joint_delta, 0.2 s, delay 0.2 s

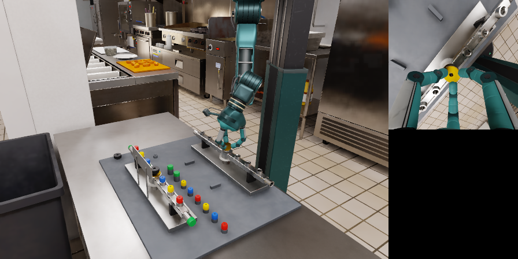R joints -80 17 106 -29 -102 -154, 204 351 112, 1 -25 -97, -79 -60 14, 24, tips 0 -21 150, 18 10 151, -16 9 150. Torso joints 637. Base. Camera 396 1237 571, -7 -91 -41, -100 7 0

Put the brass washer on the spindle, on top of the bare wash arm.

R501497489502512506485t500520488i491485493m508486494 B500500500
